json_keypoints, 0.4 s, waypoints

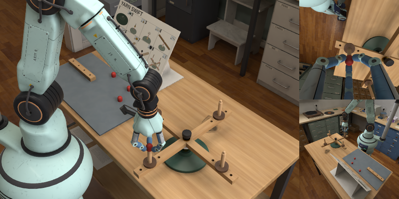R 129 -322 171, 2 -1 -100, 88 -47 3, 20, tips 0 -17 145, 15 9 146, -17 9 146. Base. Camera -505 -771 1039, 62 43 -65, 57 -82 -1
{"arm": {"points": [125.9, -320.5, 291.0, 111.3, -312.2, 170.6, 146.1, -331.0, 171.6], "thumb": [0.0, -17.0, 145.5], "index": [14.8, 9.1, 145.7], "middle": [-16.7, 8.9, 145.9]}, "base": [0.0, 0.0, 0.000]}

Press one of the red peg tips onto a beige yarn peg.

{"arm": {"points": [130.4, -321.5, 294.9, 106.7, -309.0, 174.9, 153.9, -334.5, 174.9], "thumb": [0.0, -24.2, 146.4], "index": [20.8, 12.1, 145.7], "middle": [-21.7, 11.9, 145.9]}, "base": [-0.1, 0.0, 0.000]}
